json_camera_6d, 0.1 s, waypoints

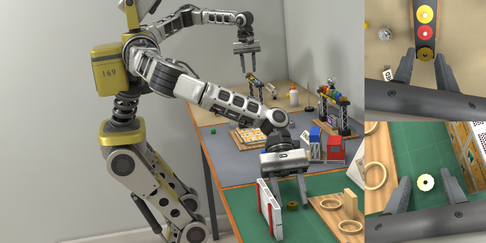R 255 187 1087, 11 89 -44, -99 14 3, 47. L 281 -219 1968, 14 95 29, -98 8 19, 32. Base. Camera 542, -14 -95 -29
{"right": {"position": [0.255, 0.187, 1.087], "rotation": [-0.086, -0.436, -0.896, -0.990, 0.136, 0.029], "gripper": 0.047}, "left": {"position": [0.281, -0.219, 1.968], "rotation": [-0.153, 0.309, -0.939, -0.979, 0.083, 0.186], "gripper": 0.032}, "base": [0.000, 0.000, 0.000]}

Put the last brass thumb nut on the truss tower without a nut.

{"right": {"position": [0.255, 0.187, 1.087], "rotation": [-0.086, -0.436, -0.896, -0.990, 0.136, 0.028], "gripper": 0.022}, "left": {"position": [0.281, -0.219, 1.968], "rotation": [-0.161, 0.310, -0.937, -0.978, 0.081, 0.194], "gripper": 0.032}, "base": [0.000, 0.000, 0.000]}
